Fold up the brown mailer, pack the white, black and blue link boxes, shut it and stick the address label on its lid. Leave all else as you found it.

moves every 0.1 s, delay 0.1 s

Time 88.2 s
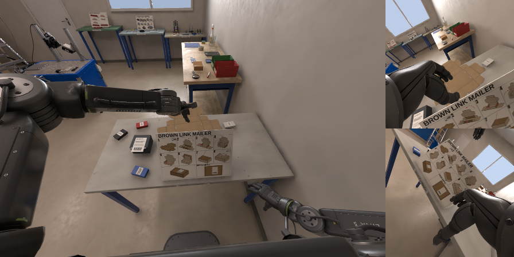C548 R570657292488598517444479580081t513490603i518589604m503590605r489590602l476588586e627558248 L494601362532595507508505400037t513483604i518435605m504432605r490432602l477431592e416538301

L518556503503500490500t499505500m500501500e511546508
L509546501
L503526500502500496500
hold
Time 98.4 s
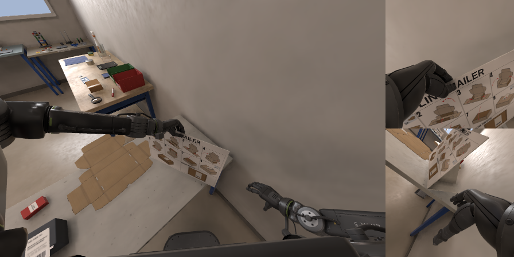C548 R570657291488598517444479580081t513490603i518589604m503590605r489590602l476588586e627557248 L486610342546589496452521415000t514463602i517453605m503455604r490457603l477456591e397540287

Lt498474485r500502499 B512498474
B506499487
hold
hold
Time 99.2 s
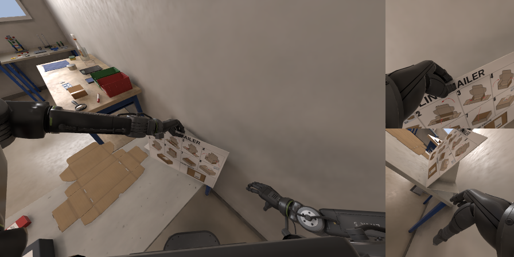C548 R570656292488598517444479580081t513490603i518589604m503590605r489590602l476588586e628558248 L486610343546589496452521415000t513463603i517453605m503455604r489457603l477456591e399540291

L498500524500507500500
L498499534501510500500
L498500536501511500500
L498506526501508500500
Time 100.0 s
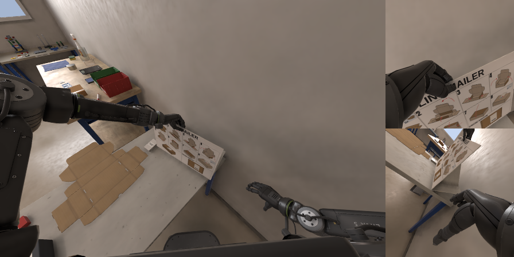C548 R570657291488598517444479580081t513490603i518589604m503590605r489590602l476588586e627558248 L486615356545589490441521422000t513463603i517453605m503455604r489457603l477456591e411537299

L500518500
L504514507499500501500
L510510516498500502500m501505497
L516508526497500503500
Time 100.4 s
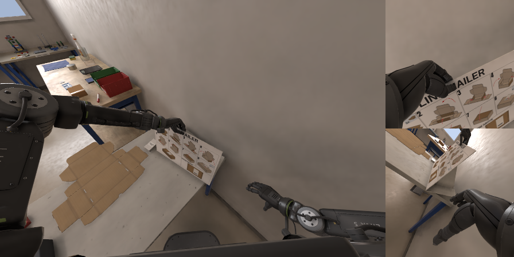C548 R570656292488598517444479580081t513490603i518589604m503590605r489590602l476588586e628558248 L486622357545589489441520422000t513463603i517453605m503455604r489457603l477456591e412543300

L521509532496500504500e552505519
L523513535495500504500e555515517
L523515535495499504500e554524514
L520516531495499504500e547530509
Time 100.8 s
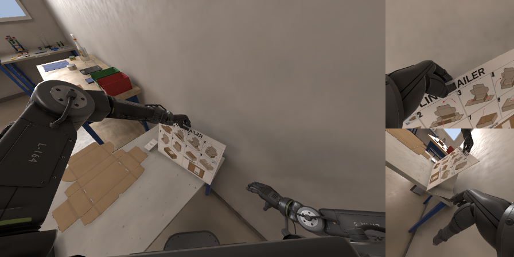C548 R570657292488598517444479580081t513490603i518589604m503590605r489590602l476588586e627558248 L493625368541590484440514421000t514462603i517452605m504454604r489457603l477455591e427544306

Re500500500 L516514526496499504500e541533506
L511511517t497475485i499523487
L506507510t497481490i499518491m500505498
L503503504t499493497i500507498m500502499r500501500
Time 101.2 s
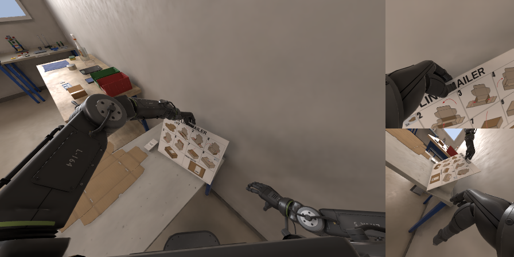C548 R569657291488598517444479580081t513490603i518589604m503590605r489590602l476588586e627558248 L498630376538590479440507420000t514462603i517451605m504454604r489457603l477455591e441553309

Lt500501500i499500500m500499500r500499500l500499500
Li498499500r500498500
L499500499500500500500t499502500i499499500m500498500r500497500l500498500
Lt499502500i500499499m500498500r500497500l500498500
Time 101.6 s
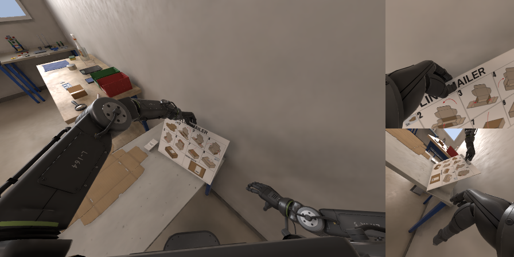C548 R569657291488598517444479580081t513490603i518589604m503590605r489590602l476588586e627558248 L499630377538590480440507420001t515464603i518449606m504452604r489456603l477454591e443556309

Lt499502500m500498500l500497500
Lt499502500i500499499l500498500
Lt498503500i500498500r500498500l500497500
Lt498509501i500497500m500497500r500492500l500493500
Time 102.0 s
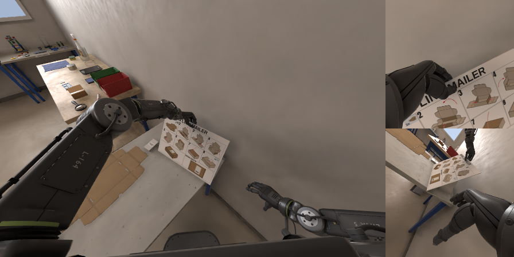C548 R570657291488598517444479580081t513490603i518589604m503590605r489590602l476588586e627558248 L499631377538590479440507420005t514466603i517448605m504450604r489453603l477451591e444556309

Li500499500m500496500
hold
Lt500505501i500498501m499496501r500496500l500496501
Lt500504501i500497501m499496501r500497499l500496501
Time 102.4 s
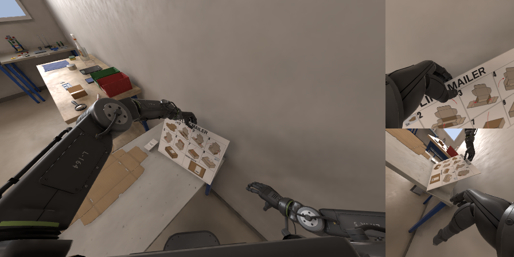C548 R569657291488598517444479580081t513490603i518589604m503590605r489590602l476588586e627558248 L499631377538590479440507420016t512474604i517446605m504446604r489445603l477445591e444556309

Li500497500
Lt500502500
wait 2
Lt500503500i500498500m500498500r500497500l500498500
Li500497500m500497500l500497500
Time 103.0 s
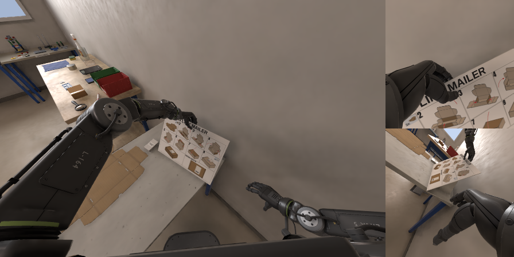C548 R569657291488598517444479580081t513490603i518589604m503590605r489590602l476588586e627558248 L499631377538590479440507420023t512478604i517443605m503443605r489443602l477441592e444556309

hold
hold
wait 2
R497494501t500503501i500499501m500499500r500497500l500498501 L496478496t500503500i500498500m500498500r500498500l500497500e488483500
R495489503501499501500t500513503i500494502m500496501r500495500l500496502 L492459492501499501500t500501500i500501500m500501500r500500501l500500499e474465498
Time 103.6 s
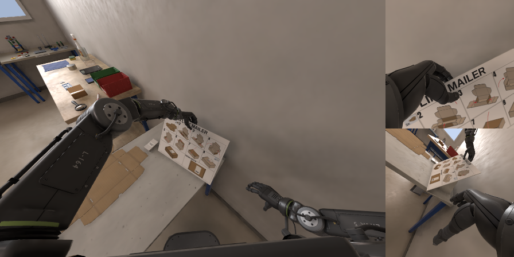C548 R569657291488598517444479580081t513490603i518589604m503590605r489590602l476588586e627558248 L499631377538590479440507420028t512481604i518440605m503440605r489440602l477438592e444556309

R494485506t500504501i500496501m500495500l500497502 L480455481505498502500i500501500m500501500e454453494
R493484506502499501500t500512502i500493501m500495500r500495500l500497502 L469467467508497504500t500497500i500502500m500503500r500502500l500501500e442453486
R493484506502499501500t500498499i500501499m500500499r500498500l500502499 L458481455511496505500t501495500m500501500r500503500l500503500e436458479
R492484506502499501500t500502499i500501499m500496500r500495500l500498501 L453489449512495506500t501486497i500506499m500504499r500505500l500505500
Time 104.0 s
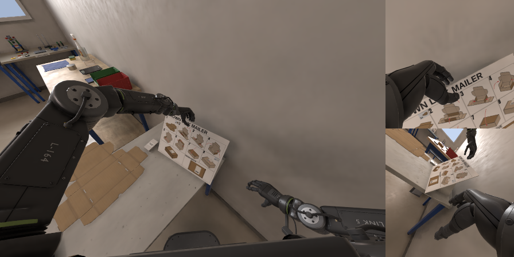C548 R568653293487598518444478580074t513497605i518583606m503586606r490585602l476585588e627555248 L495620374536591482441508420029t512482604i517440605m503440605r489440603l477438591e431543307

R493484506502499501500i500504498m500495500l500496502 L451493446513495506500t500497500i500504500m500504500
R493484507t500502499i500500498r500495500 L451495446512495506500t500493498i500504499m500503499r500505500l500505500
R494484507502499501500t500503500i500497498m500495500r500496500l500496502 L450496446512496506500t500504501i500500501m500501500l500502500
R494484507t500510501i500502500m500498500r500499500l500498501 L450496446512496506500t500499501i500503501m500505500r500504500l500504500
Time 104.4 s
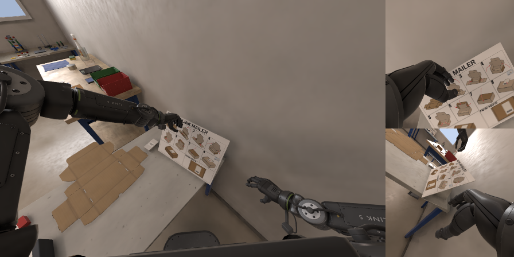C548 R566648295486597519443476579068t513500605i517579607m503581605r490580602l476581589e628552248 L481616359531595498445516418016t513473603i517445605m503444605r489444603l477443591e411532298

R493484507502499502500t501527498i500493501m500492499r500498500l501497501 L450497445512495507500m500504501l500503500e444500454
R493484507t500504500i500497499m500496500r500495500l501496501 L450497445512495507500t500498501i500506500m500504501r500505500l500505500e439512445
R494484506502499502500m500495500 L450497446512495507500t500496500i500505500m500504500e437525435
R494483506t499492500m500495500r500495500l500494501 L453498449511495506500t500492497i500506498m500503498e442533429
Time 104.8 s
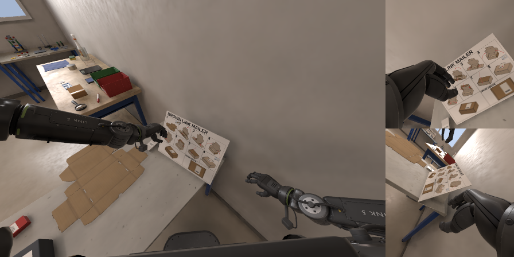C548 R564642299484596521443474578044t513518604i517574608m504574605r490576602l477577591e628550248 L462615340523596516449525418012t513473605i517448606m503449606r489449603l477448591e392531283

R494484506502499501500i500497499m500495500r500495500 L466499463508497505500t500498500i500502500m500502500e461527445
R494484507t500503500m500495500r500495500l500494500 L482500479t501492497i500505498m500503499
R494484507502499501500t500503500i500495500m500496500r500495500 Lt502484494i500509497m500505499
R495485508t500504500i500496500m500495500r500495500l500496500 Lt500502501i500499500m501500500
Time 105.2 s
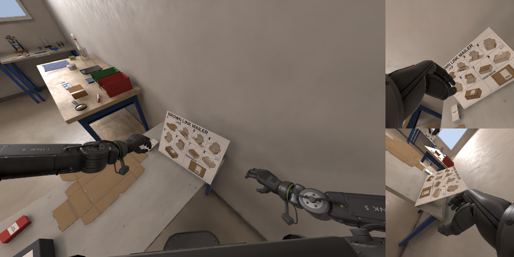C547 R563637302483596523442472577048t512510605i517572605m504569605r490569602l477570592e628548249 L451614328516595527451531419003t513468604i517453605m503452605r489452602l477450591e378541264

R495485508502499502500t500504500i500495500r500496500 Lm500498501
R494484507t500504500i500495500m500495500r500495500l500495500
R493484506502499501500t500504500i500495500 L499499497
R493484506502499501500t500504500i500495500m500495500r500495500l500496500
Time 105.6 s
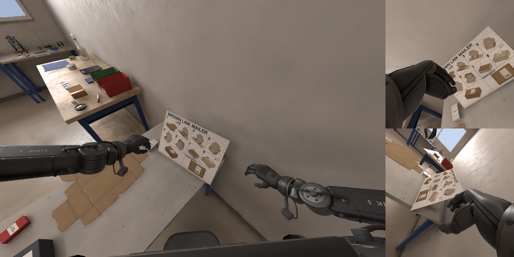C548 R560632304481595524442470576038t513514605i517566605m504563605r490564602l477566592e628545248 L450615327516595527451531419003t513468604i518453605m503452605r489452602l477450591e377540263

R494484506502499501500t500504500i500495500l500497500
R494484507t500504500i500495500m500495500r500495500l500495500
R495484507502500501500t500505500i500494500
R494484507502499501500t500506499i500496499m500499500r500495500l500495500
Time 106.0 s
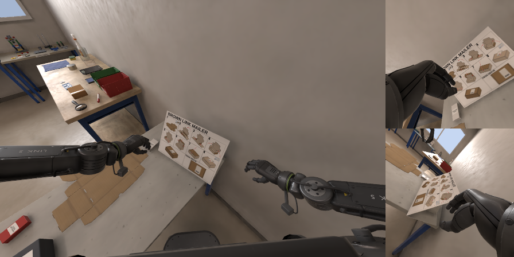C548 R559627307480595525442468575028t513519605i517560605m504558605r490559602l477561592e628543248 L450615327516595527451531419005t513469604i518452605m503452605r489452602l477450591e377541263

R494484506502499502500t502521494i500489497m500495499
R494484506t500503500i500496500m500496500r500496500l500496500
R494484506502499502500t500500501m500496500r500496500l500496500
R494484507t499496503i500500502m500496501r500495500l500495500
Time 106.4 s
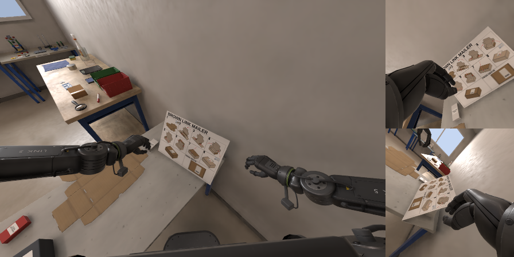C548 R557622309478594527442466574007t514533602i517551604m504553605r490554602l477556592e627541248 L450615327516595527451531419005t513469604i518452605m503452605r489452602l477450591e377541263

R494484507502499501500t500501501i500496500m500496500r500496500l500496500
R494485506502499501500t500503500i500497500m500499500
R495489504t501515495i500491497m500496498
Rt500501500i500498500m500498500
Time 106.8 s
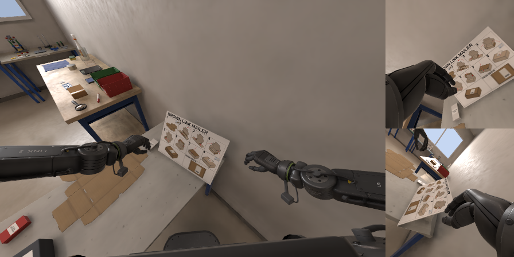C548 R555617311477593528441464572008t513529605i517550605m504550605r490549602l477551592e627539248 L450615327516595527451531419005t513469604i518452605m503452605r489452602l477450591e377541263

Rt500506498i500497499m500498500
Rt501512495i500494498m500497499
Rt500496501i500501500m500500501
Ri500502501m500501501
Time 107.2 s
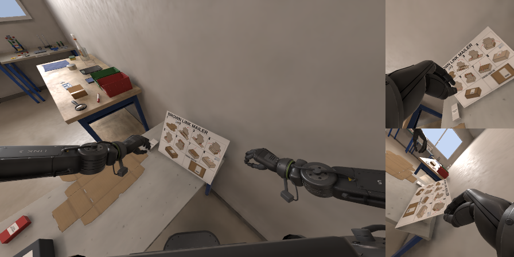C548 R554615312476593529441463572000t513537602i517546604m504547605r490549602l477550592e627539248 L450615327516595527451531419005t513469604i518452605m503452605r489452602l477450591e377541263

hold
hold
B500502506
B500505517
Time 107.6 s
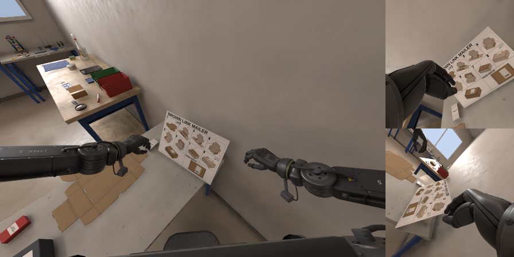C548 R554615312476593529441463572004t513531604i517548605m504548605r490549602l477550592e627539248 L450615327516595527451531419005t513469604i518452605m503452605r489452602l477450591e377541263

B501509530
B501512542
B501515553
B501518562
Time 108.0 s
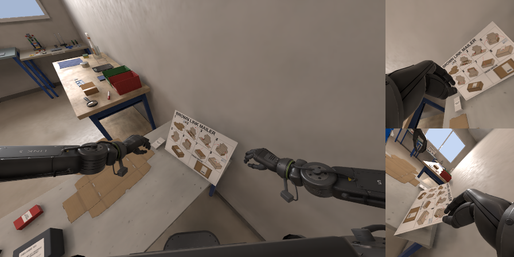C547 R553615313476593529441462572004t513531604i517548605m504548605r490549602l477550592e625539251 L450614327515595527451531419005t513469604i518452605m503452605r489452602l477450591e374541261

R499499498 B501521570
B500523576
B500523581
B500524583
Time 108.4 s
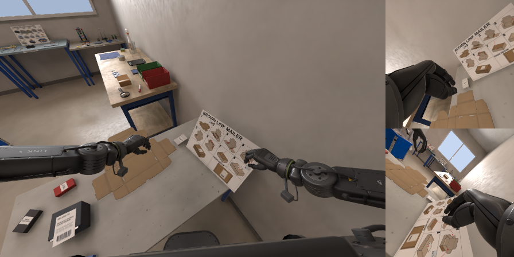C548 R554615312476593529441463572004t513531604i517548605m504548605r490549602l477550592e627539248 L450615327516595526451531419005t513469604i518452605m503452605r489452602l477450591e377540263

B501524582
B501523580
B501522576
B500520569
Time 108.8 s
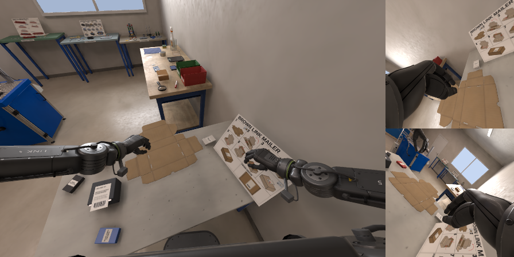C548 R554615312477593529441463572004t513531604i517548605m504548605r490549602l477550592e627539248 L450615327516595527451531419005t513469604i518452605m503452605r489452602l477450591e377541263

B501518561
B501515552
B501512541
B500508528
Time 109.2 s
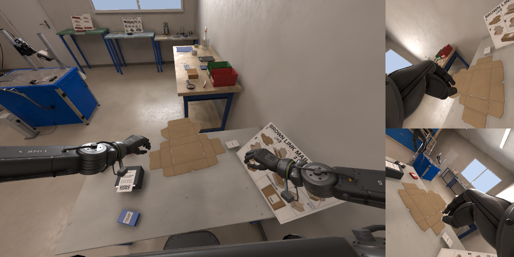C548 R554615312477593529441463572004t513531604i517548605m504548605r490549602l477550592e626539250 L450615327516595527451531419005t513469604i518452605m503452605r489452602l477450591e376541261

B500505515
L502499499
hold
hold
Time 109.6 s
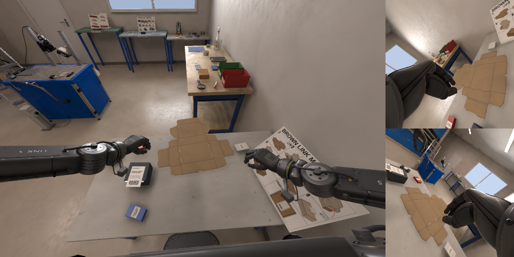C548 R554615312477593529441463572004t513531604i517548605m504548605r490549602l477550592e628539248 L450615327516595527451531419005t513469604i518452605m503452605r489452602l477450591e377541263

hold
hold
hold
hold
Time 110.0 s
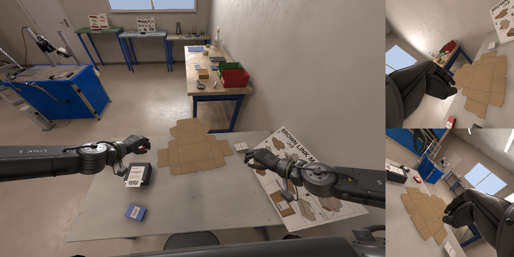C548 R554615312476593529441463572004t513531604i517548605m504548605r490549602l477550592e627539248 L450615327516595527451531419005t513469604i518452605m503452605r489452602l477450591e377541263

R500503499e500503500 L500502499e500503500
R500508499e500509500 L500508499e500509501
R500516499e500516500 L500516499e500516501
R500522499e500523500 L500523499e500523501
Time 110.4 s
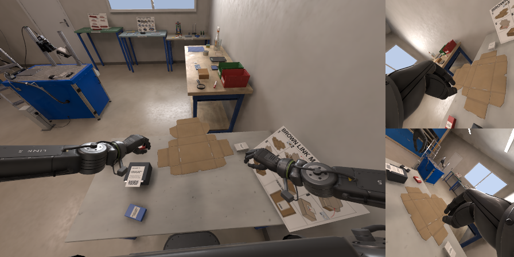C548 R554615312476593529441463572004t513531604i517548605m504548605r490549602l477550592e627539248 L450614327516595527451531419005t513469604i518452605m503452605r489452602l477450591e377541263

R500530499e500530501 L500530499e500530501
R500535499e501535501 L500535499e500534502
R500533498e501534501 L500533499e500533501
R500530498e501531500 L500530499e500530501
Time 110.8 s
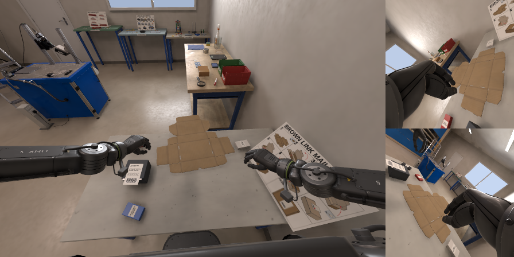C548 R554616312476593529441463572004t513531604i517548605m504548605r490549602l477550592e627541249 L450615327516595526451531419005t513469604i518452605m503452605r489452602l477450591e377542264

R500525498e500527500 L500526499e500526500
R500526499e500527500 L499526498e500526500
R500526499e500527500 L499526498e500527500
R500525499e500526500 L500525499e500526500
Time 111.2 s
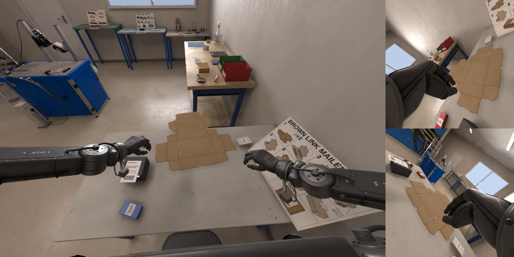C548 R554617312476593529441463572004t513531604i517548605m504548605r490549602l477550592e627541248 L450616327516595527451531419005t513469604i518452605m503452605r489452602l477450591e377542264

R500525499e500526500 L500525499e500526500
R500526499e500527500 L500527499e500527501
R500526499e500527501 L500526499e500526500
R500526499e500526500 L500526499e500526500
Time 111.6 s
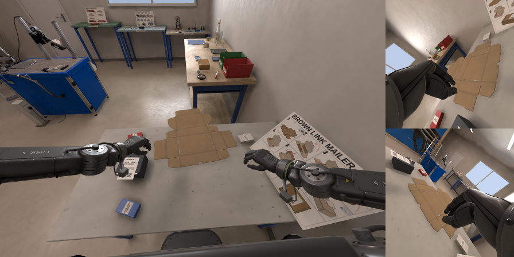C548 R554617312476593529441463572004t513531604i517548605m504548605r490549602l477550592e627541248 L450616327516595527451531419005t513469604i518452605m503452605r489452602l477450591e377542264

R500527498e500527500 L500526499e500527500
R500527498e500527500 L500527499e500527500
R500524499e500525499 L500524499e500525499
R500518499e499519499 L499518499e500520499
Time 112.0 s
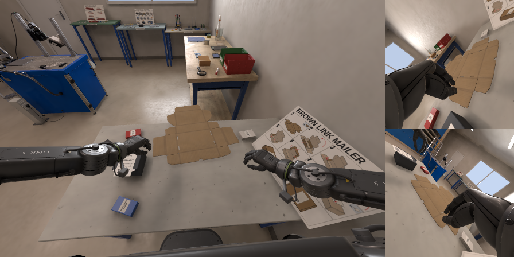C548 R554617312476593529441463572004t513531604i517548605m504548605r490549602l477550592e627541249 L450616327516595527451531419005t513469604i518452605m503452605r489452602l477450591e377542264

R500510499 L500511499
hold
L500501499
R500501499
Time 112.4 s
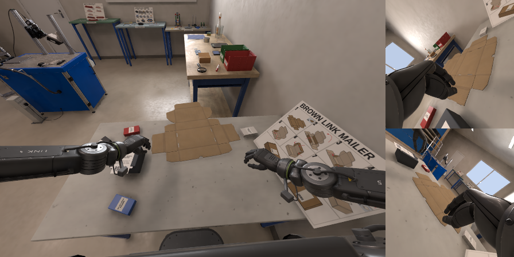C548 R554615312476593529441463572004t513531604i517548605m504548605r490549602l477550592e627539248 L450615327516595527451531419005t513469604i518452605m503452605r489452602l477450591e377541263

hold
hold
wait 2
L499500503501500501500
L498500510502500503500e502503505
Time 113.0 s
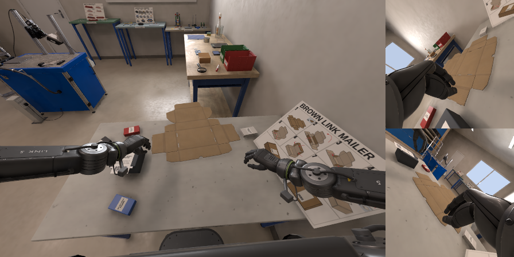C548 R554616312476593529441463572004t513531604i517548605m504548605r490549602l477550592e627540248 L450615327516595527451531419005t513469604i518452605m503452605r489452602l477450591e377541263

L497500522503499506500e505509511
L497500533504498508500e506512516
L497499542504498510500e509517521
L499499548503497511500e511525524
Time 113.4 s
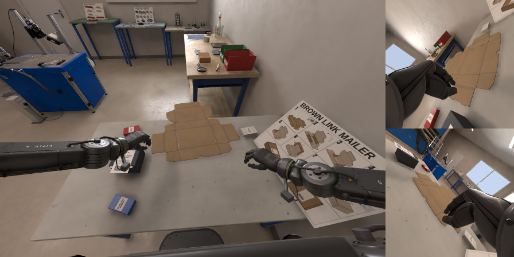C548 R554615312476593529441463572004t513531604i517548605m504548605r490549602l477550592e627539248 L449615334510595529450530419005t513469604i518452605m503452605r489452602l477450591e378542266

L500500550501497510500e512532525
Re500501500 L502501548498497508500e513537523
L502502544495497504500e514540520
L502505537493498501500e515543517
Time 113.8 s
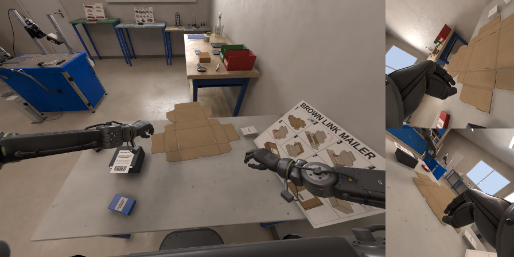C548 R554615312477593529441463572004t513531604i517548605m504548605r490549602l477550592e627539248 L448615350498595530449525418005t513469604i518452605m503452605r489452602l477450591e382551274

L501507530491499498500e514546511
L500509522490500495500e513543507
L498510515490501493500e512538504
L497509510492501492500e509532500
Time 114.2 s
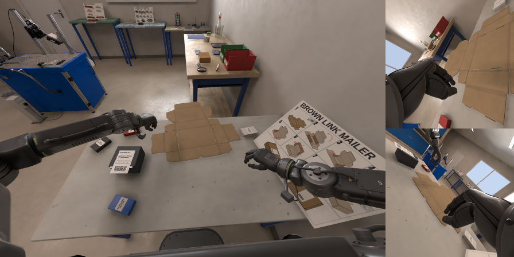C548 R554615312476593529441463572004t513531604i517548605m504548605r490549602l477550592e627539248 L449617361498598520450517415005t513469604i518452605m503452605r489452602l477450591e387565279

L497507505494501494500e507524499
L498504502497501496500e505515500
L499502500499500498500
hold
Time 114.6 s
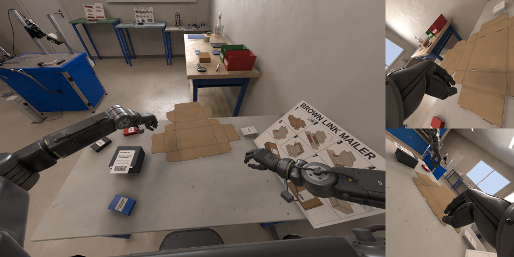C548 R554615312476593529441463572004t513531604i517548605m504548605r490549602l477550592e627539248 L449620363506599512450513414005t513469604i518452605m503452605r489452602l477450591e389573279

hold
hold
R500500500
R503500505501502500500
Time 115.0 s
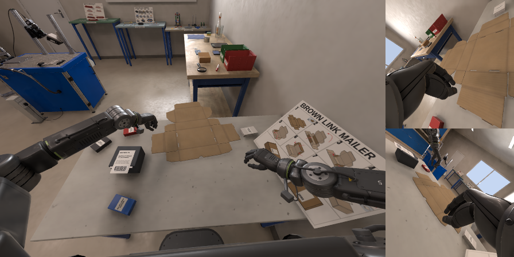C548 R554615312476593529441463572004t513531604i517548605m504548605r490549602l477550592e627539248 L449620363507599512451513414005t513469604i518452605m503452605r489452602l477450591e389574279

R508501515502505500500e501511501
R514503528504509499500e503522500
R519505542505513498500e503533504
R523507554505516498500e502540510
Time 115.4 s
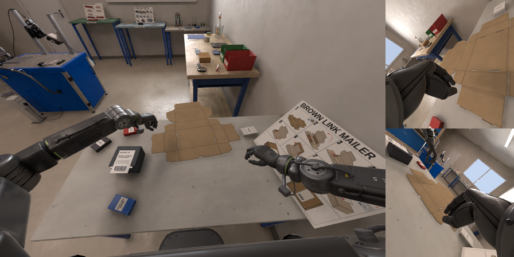C548 R557616318479592533446461574004t513531604i517548605m504548605r490549602l477550592e627542248 L449620363507599512451513414005t513469604i518452605m503452605r489452602l477450591e389574279

R523510561503517497500
R518511565500515497500e495549526
R510511565497512497500
R497509562494508498500
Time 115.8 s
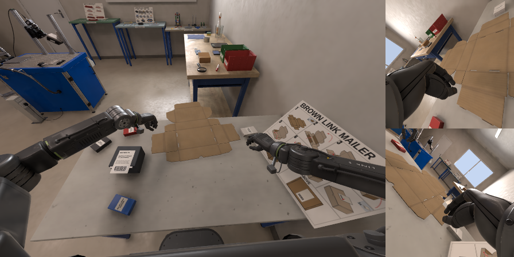C548 R564620339487592538459461582004t513531604i517548605m504548605r490549602l477550592e627556252 L449620363507599512451513414005t513469604i518452605m503452605r489452602l477450591e389574279

R485505556492503499500
R475500549491498500500
R470495541492494500500
R469492532494492500500
